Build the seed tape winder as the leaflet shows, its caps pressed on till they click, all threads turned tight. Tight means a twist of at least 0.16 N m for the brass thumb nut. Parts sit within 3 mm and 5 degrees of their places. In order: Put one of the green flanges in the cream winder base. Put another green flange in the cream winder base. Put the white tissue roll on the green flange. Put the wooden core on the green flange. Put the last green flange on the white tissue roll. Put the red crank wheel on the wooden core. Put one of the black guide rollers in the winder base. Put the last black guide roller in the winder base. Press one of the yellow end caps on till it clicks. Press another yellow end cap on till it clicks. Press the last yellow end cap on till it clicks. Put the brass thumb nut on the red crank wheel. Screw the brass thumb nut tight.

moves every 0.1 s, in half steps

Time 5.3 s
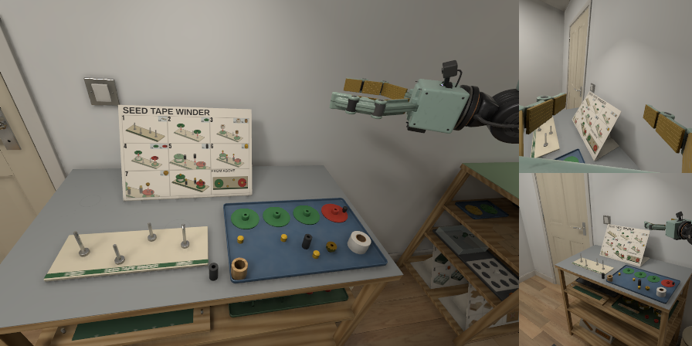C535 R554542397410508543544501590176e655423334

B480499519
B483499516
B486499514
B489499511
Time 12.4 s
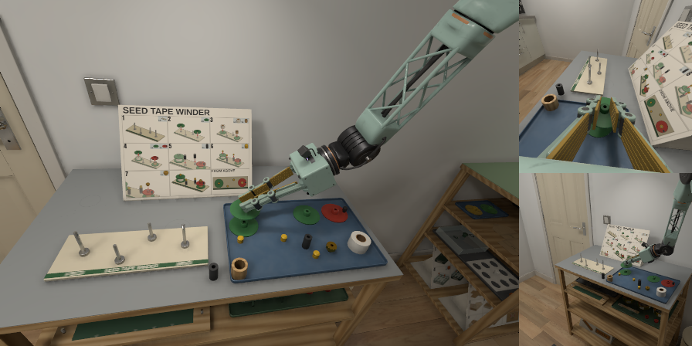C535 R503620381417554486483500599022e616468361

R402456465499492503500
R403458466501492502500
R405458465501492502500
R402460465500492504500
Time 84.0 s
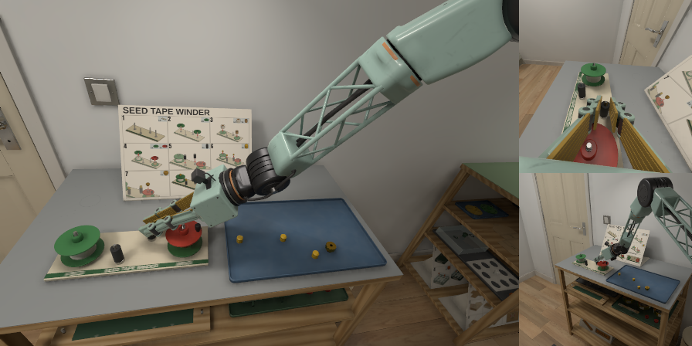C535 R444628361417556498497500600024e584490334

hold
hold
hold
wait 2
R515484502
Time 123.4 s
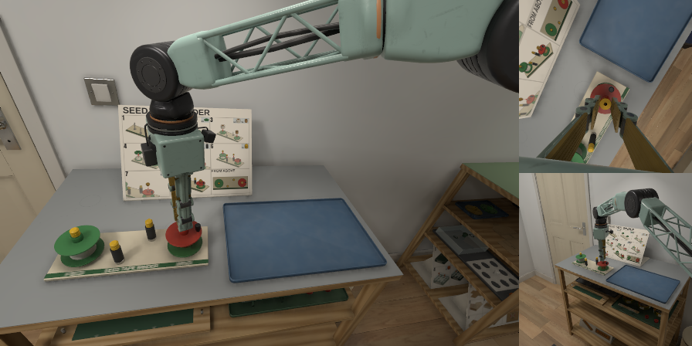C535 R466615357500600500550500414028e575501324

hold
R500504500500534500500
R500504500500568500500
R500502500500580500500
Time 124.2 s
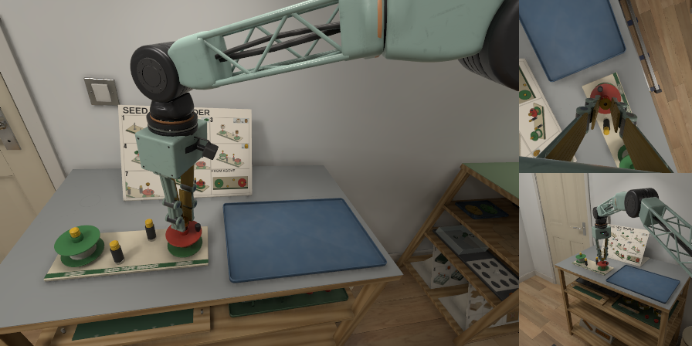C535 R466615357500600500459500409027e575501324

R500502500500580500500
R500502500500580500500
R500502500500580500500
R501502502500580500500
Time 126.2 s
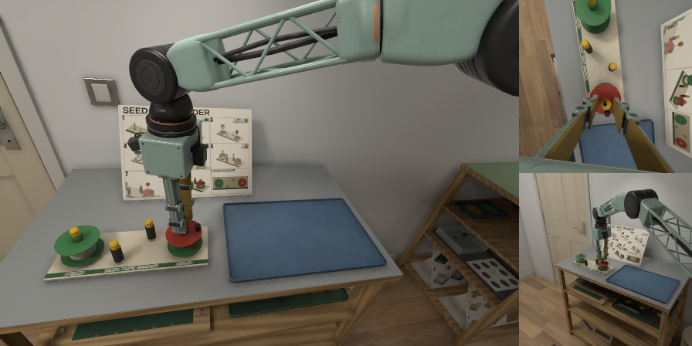C535 R466616357500600500509500600037e575502324

hold
R500498500500476500500
R500500500500444500500
R500500500500424500500
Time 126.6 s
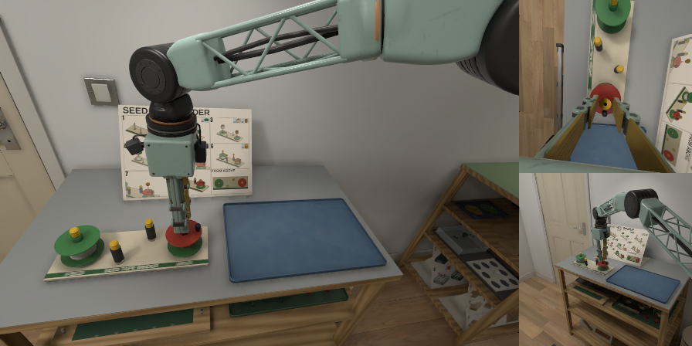C535 R465616357500600500481500598037e575502324

R500500500500420500500
R500500500500420500500
R500500500500422500500
R500500500500422500500
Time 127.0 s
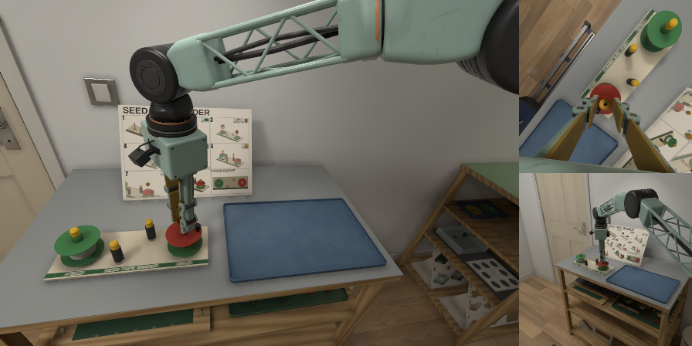C535 R465616357500600500428500570037e575502324

R500500500500422500500
R500500500500420500500
R500500500500420500500
R500500500500422500500
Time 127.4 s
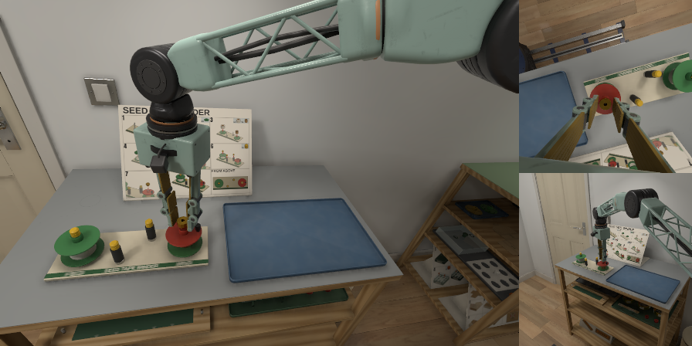C535 R466616357500600500401500516037e575501324

R500500500500422500500
R500500500500422500500
R500500500500422500500
R500500500500422500500
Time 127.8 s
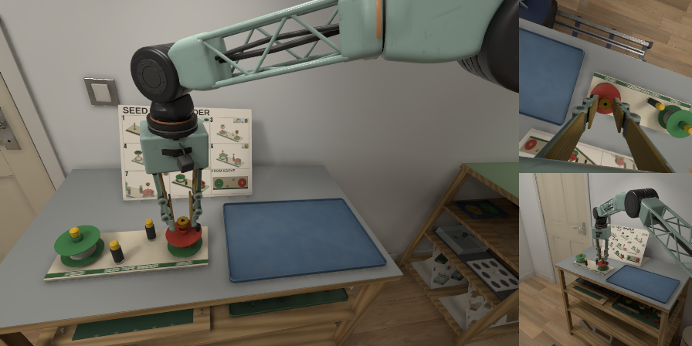C535 R465616357500600500409500458037e575501324

R500500500500422500500
R500500500500420500500
R500500500500420500500
R500500500500422500500
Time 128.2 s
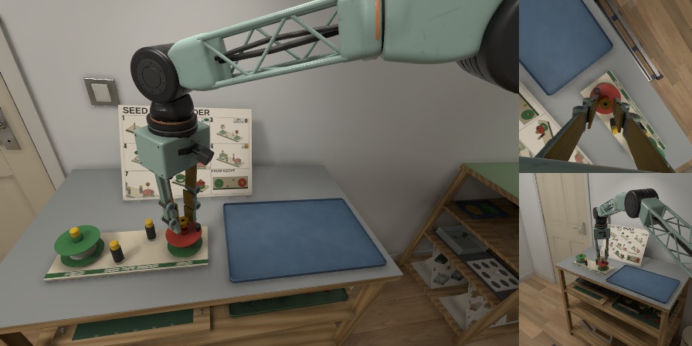C535 R465616357500600500450500414037e575501324

R501500502500422500500
R501500502500420500500
R500500500500422500500
R499500498500422500500
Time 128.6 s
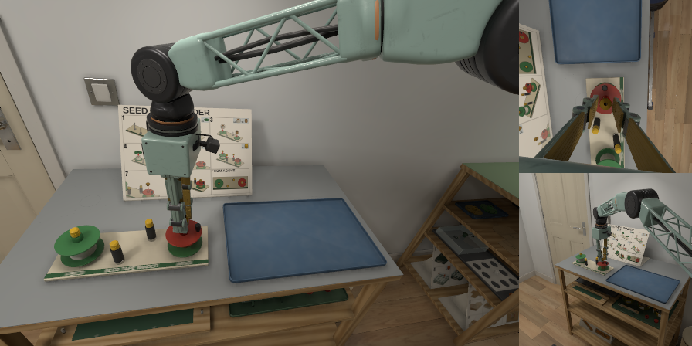C535 R466616357500600499508499400037e575502324

R500500500500422500500
R500502500500422500500
R500500500500422500500
R500500500501420502500
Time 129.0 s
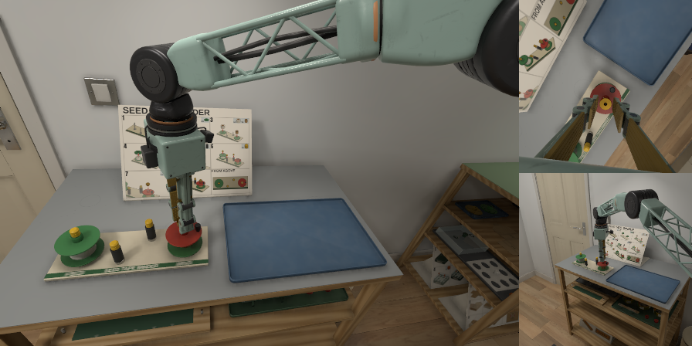C535 R465616357500600499563499422037e575502324

R500500500501422502500
R500498500500422500500
R500500500500422500500
R500502500500422500500
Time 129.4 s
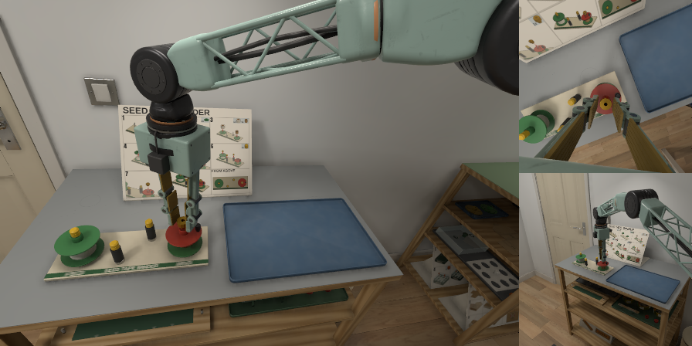C535 R466616357500600499596500472037e575502324

R500498500500422500500
R500500500500422500500
R500500500500422500500
R500500500500420500500
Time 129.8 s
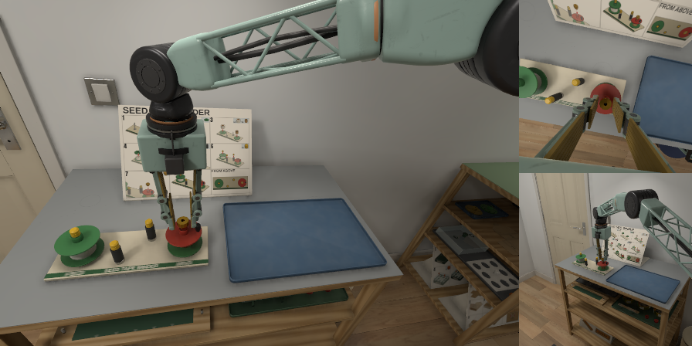C535 R465616357500600500595500531037e575502324

R500500500500420500500
R500500500501434502500
R500500500501466502500
R500500500500490500500
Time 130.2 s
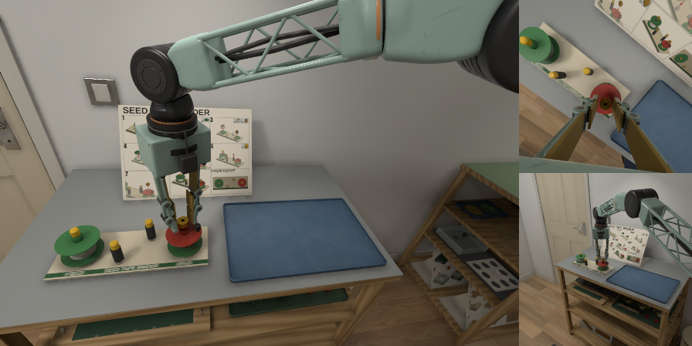C535 R466616357500600500576500565037e575501324

hold
R500500500500502500477
hold
hold
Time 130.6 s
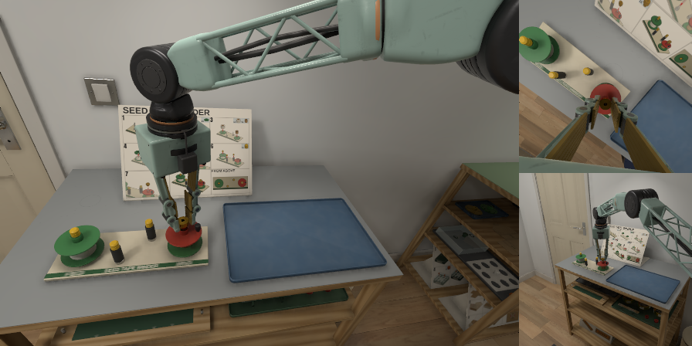C535 R466616357500600500576500565028e575501324

R500500500
hold
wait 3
R500500500500534500500
R500500500500566500500
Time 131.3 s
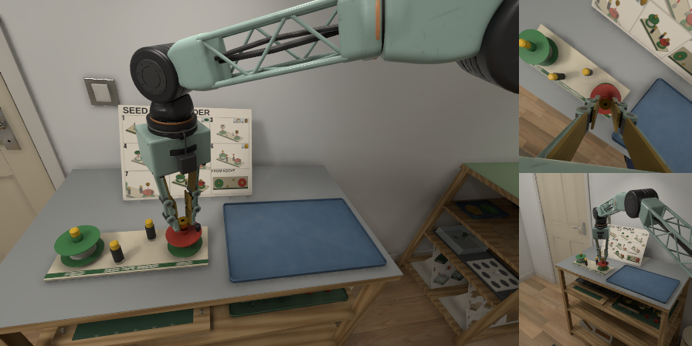C535 R466616357500600500583500556028e575501324

R500500500500578500500
R500500500500580500500
R500500500500580500500
R500500500500578500500
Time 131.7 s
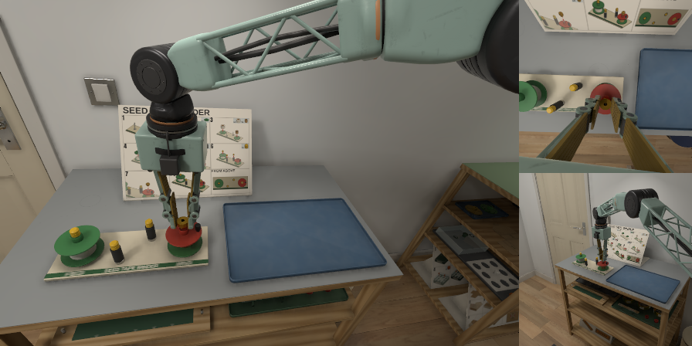C535 R466616357500600500600500499028e575501324

R500500500500578500500
R500500500500578500500
R500500500500580500500
R500500500500580500500
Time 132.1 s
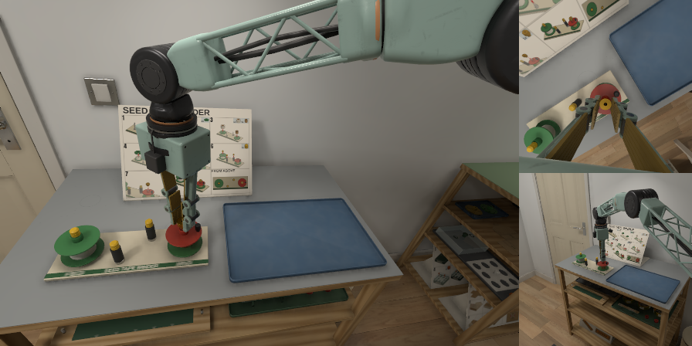C535 R466616357500600500582500443028e575501324

R500500500500578500500
R500500500500578500500
R500500500500578500500
R500500500500578500500
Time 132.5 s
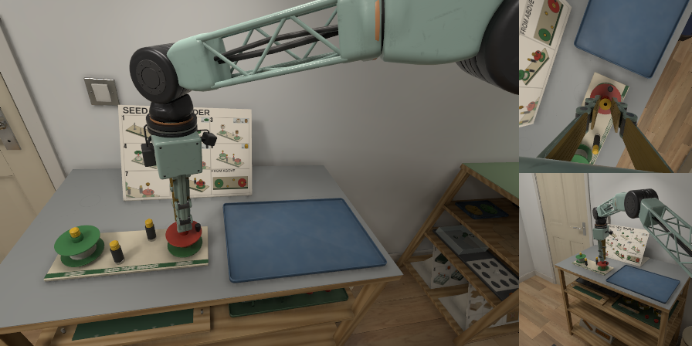C535 R466616357500600500535500406028e575502324

R500500500500578500500
R500500500500580500500
R500500500500580500500
R500500500500578500500
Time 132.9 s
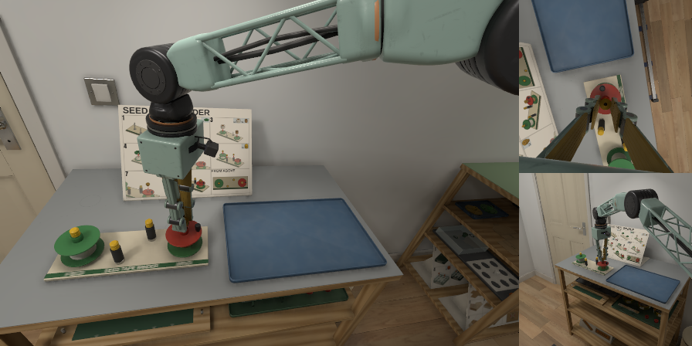C535 R466616357500600500476500403028e575502324

R500500500500578500500
R500500500500578500500
R500500500500580500500
R500500500500578500500
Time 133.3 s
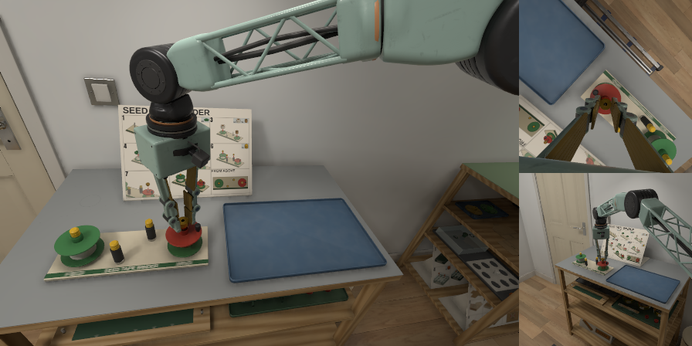C535 R466616357500600500425500434028e575502324

R500500500500578500500
R500500500500580500500
R500500500500578500500
R500500500500578500500
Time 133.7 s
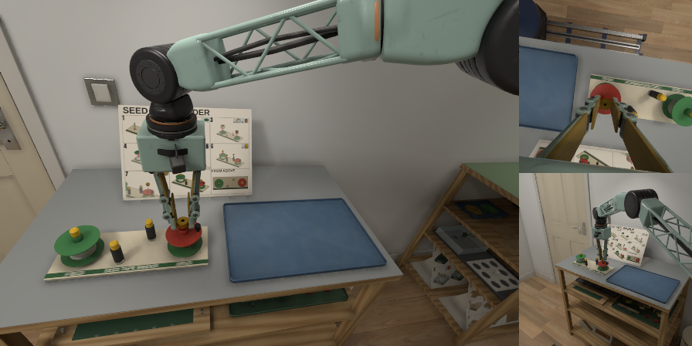C535 R466616357500600500401500488028e575502324

R500500500500578500500
R500500500500578500500
R500500500500580500500
R500500500500580500500
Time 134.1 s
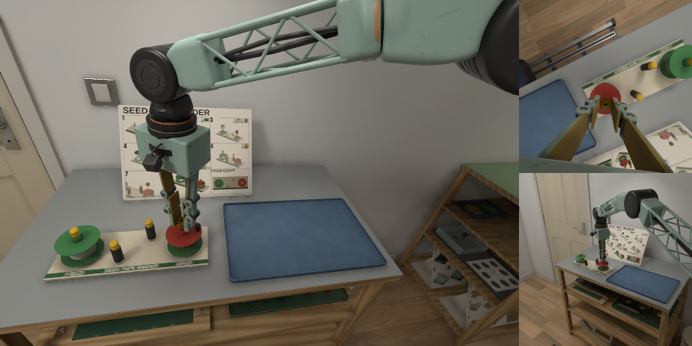C535 R466616357500600500411500547028e575502324

R500500500500578500500
R500500500500578500500
R500500500500580500500
R500500500500580500500
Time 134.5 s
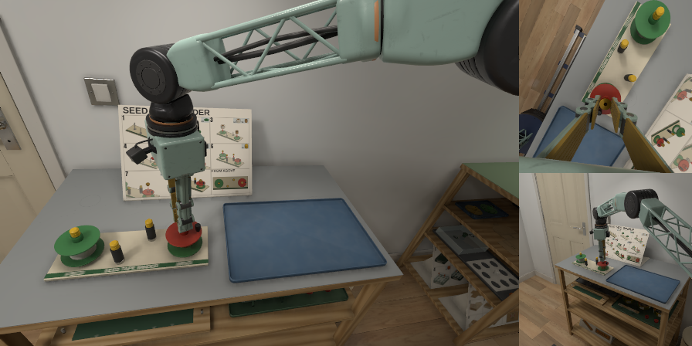C535 R466616357500600500454500589028e575502324

R500500500500578500500
R500500500500578500510
R500500500500558500509
R500500500500526500500
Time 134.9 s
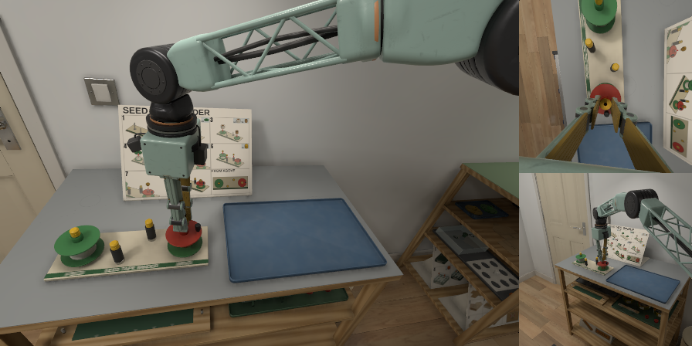C535 R466616357500600500506500600029e575502324

hold
hold
R500500500500478500500
R500500500500446500500
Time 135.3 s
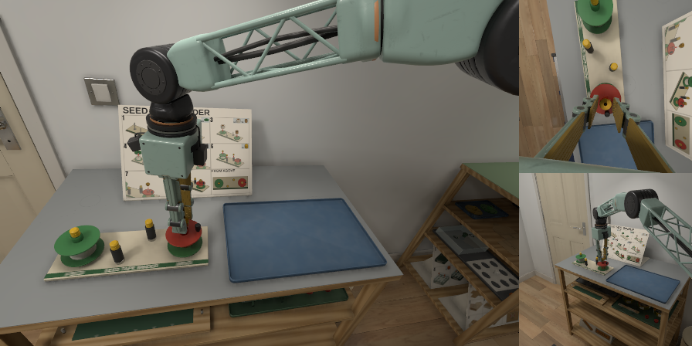C535 R466616357500600500503500600037e575502324

R500500500500426500500
R500500500500420500500
R500500500500420500500
R500500500500420500500
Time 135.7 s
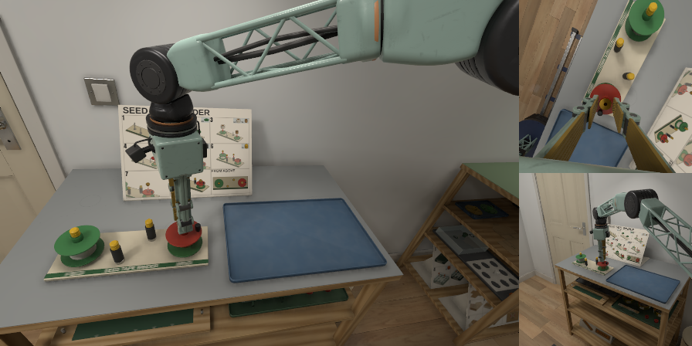C535 R466616357500600500447500585037e575502324

R500500500500422500500
R500500500500422500500
R500500500500422500500
R500500500500422500500
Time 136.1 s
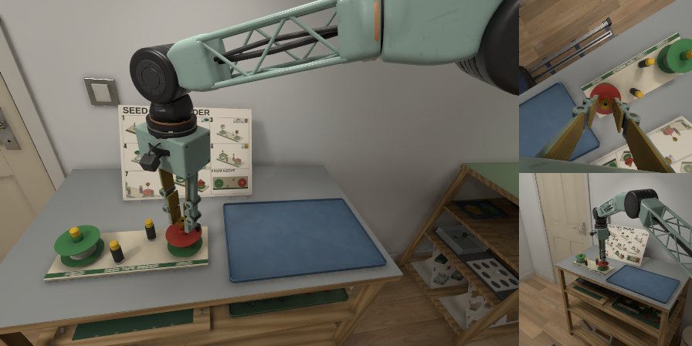C535 R465616357500600500408500540037e575502324

R500500500500422500500
R500500500500422500500
R500500500500420500500
R500500500500420500500
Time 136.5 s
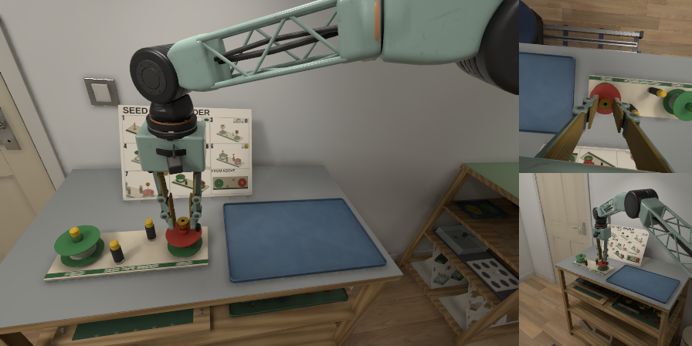C535 R465616357500600500402500480037e575502324

R500500500500422500500
R500500500500422500500
R500500500500422500500
R500500500500422500500
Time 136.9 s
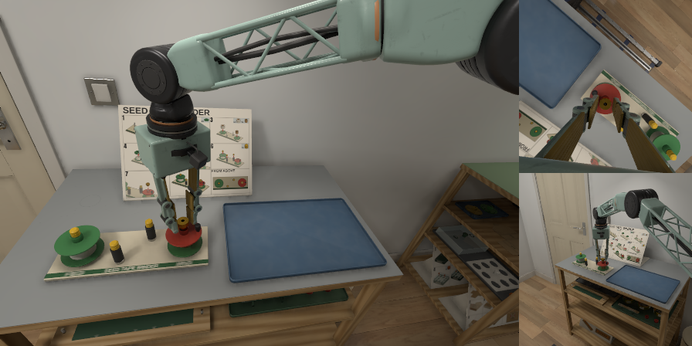C535 R465616357500600500431500428037e575502324

R500500500500422500500
R500500500500422500500
R501500502500422500500
R501500502500422500500
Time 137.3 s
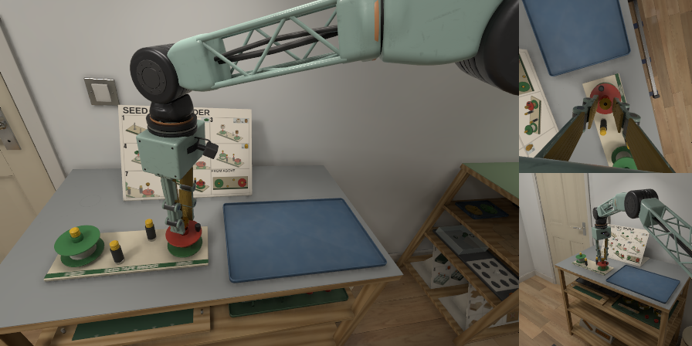C535 R466616357500600500483500401037e575502324

R500500500500420500500
R499500498500420500500
R500502500500422500500
R500500500500422500500
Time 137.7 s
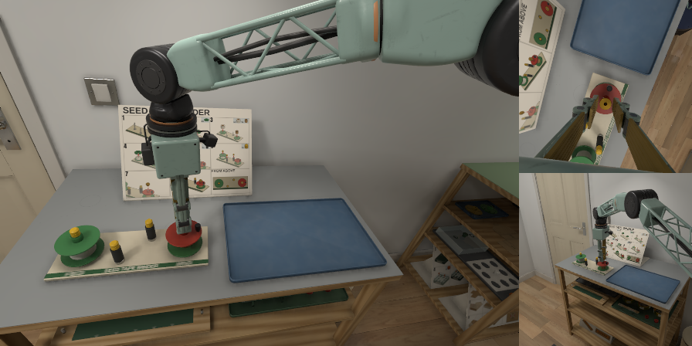C535 R466616357500600500543500409037e575502324

R500500500500422500500
R500500500500422500500
R500500500500422500500
R500500500500422500500
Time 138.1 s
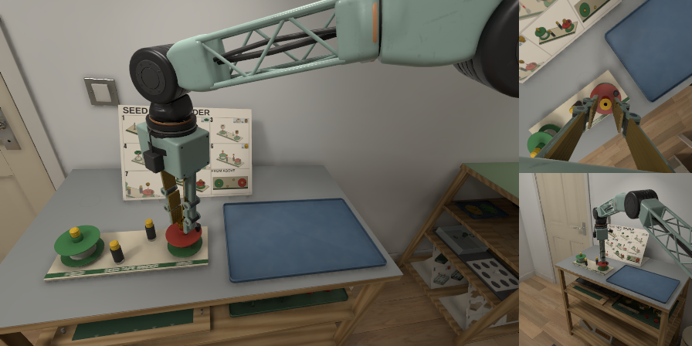C535 R466616357500600500586499449037e575502324

R500500500501420502500
R500500500500420500500
R500498500500422500500
R500502500500422500500
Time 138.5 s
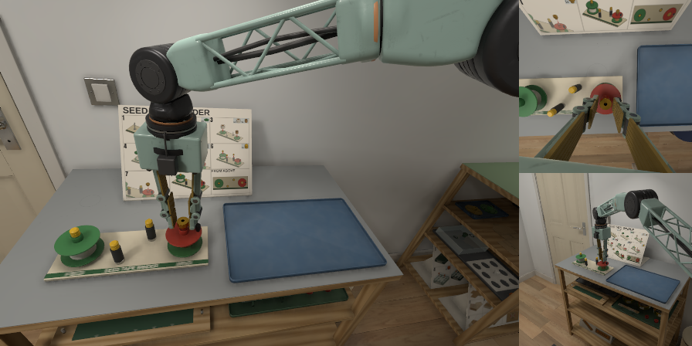C535 R465616357500600500600500508037e575502324

R502500499500422500500
R500500500500422500500
R500500500500432500500
R500500500500462500500
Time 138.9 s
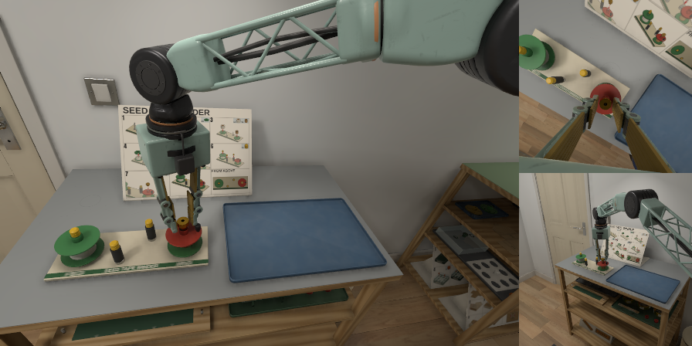C535 R466616357500600500579500561037e575502324

hold
R500500500500500500500
R500500500500500500477
hold
hold
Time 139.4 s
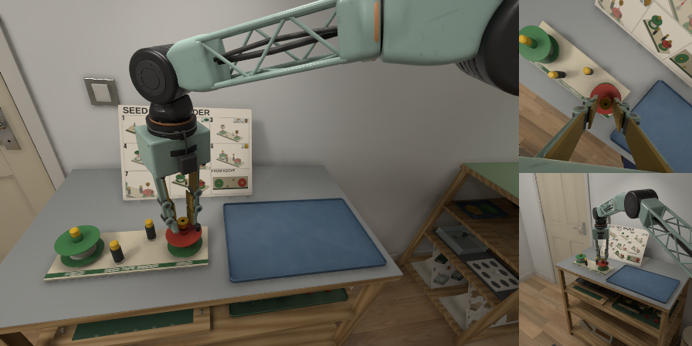C535 R466616357500600500576500565033e575502324

hold
hold
hold
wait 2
R500500500500534500500
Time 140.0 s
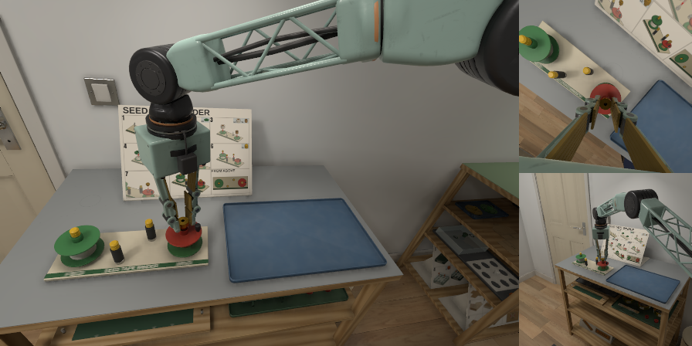C535 R466616357500600500576500565028e575502324

R500500500500568500500
R500500500500580500500
R500500500500578500500
R500500500500578500500
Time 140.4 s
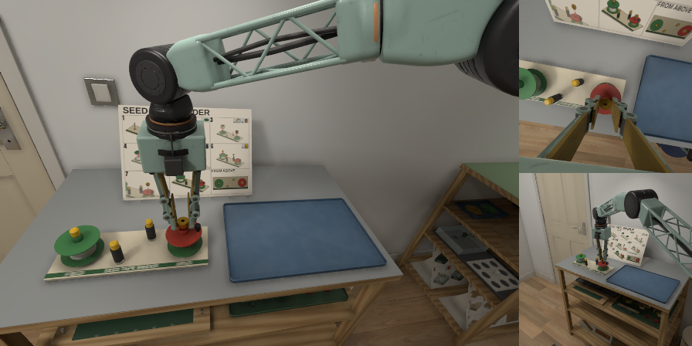C535 R466616357500600500599500515028e575502324

R500500500500578500500
R500500500500578500500
R500500500500580500500
R500500500500580500500
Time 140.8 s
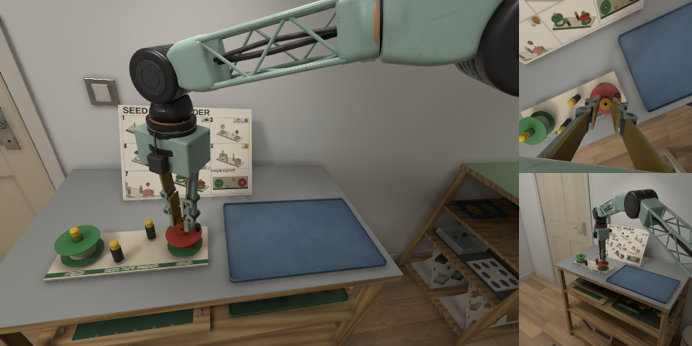C535 R466616357500600500590500456028e575502324

R500500500500578500500
R500500500500578500500
R500500500500578500500
R500500500500578500500
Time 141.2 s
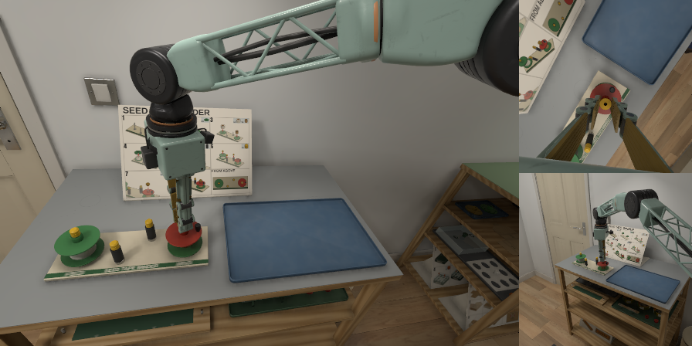C535 R466616357500600500549500413028e575502324

R500500500500580500500
R500500500500580500500
R500500500500578500500
R500500500500578500500
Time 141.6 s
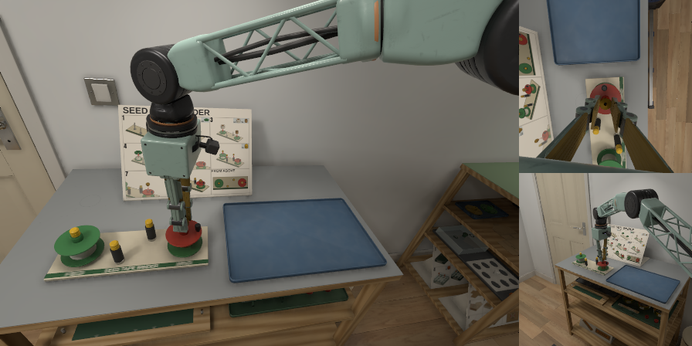C535 R466616357500600500491500400028e575502324

R500500500500578500500
R500500500500578500500
R500500500500578500500
R500500500500580500500
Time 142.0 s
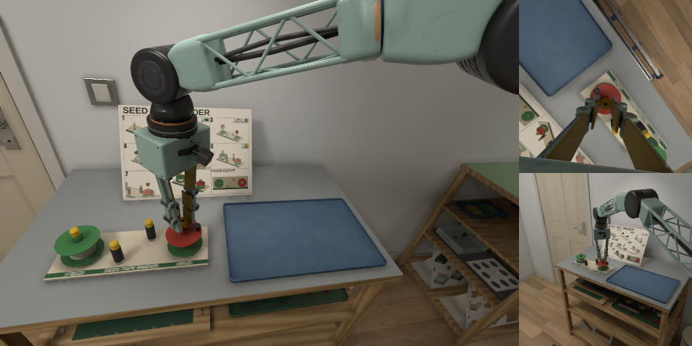C535 R466616357500600500436500423028e575502324

R500500500500580500500
R500500500500578500500
R500500500500578500500
R500500500500580500500
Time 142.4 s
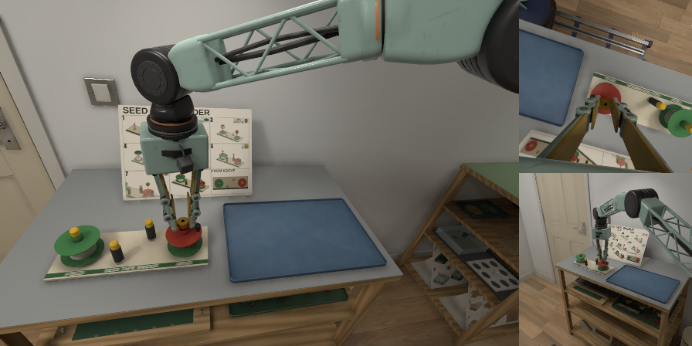C535 R466616357500600500404500473028e575501324

R500500500500580500500
R500500500500578500500
R500500500500578500500
R500500500500580500500
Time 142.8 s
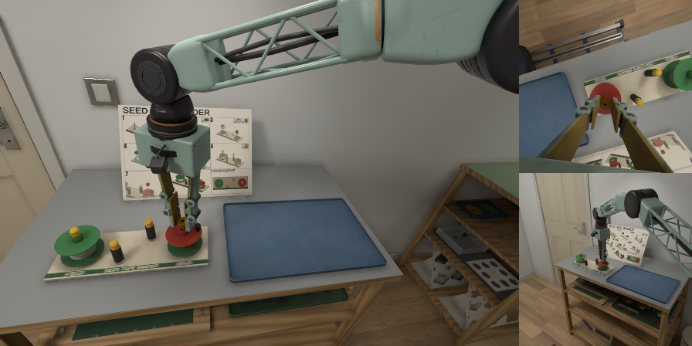C535 R466616357500600500406500533028e575501324

R500500500500578500500
R500500500500578500500
R500500500500578500500
R500500500500578500500
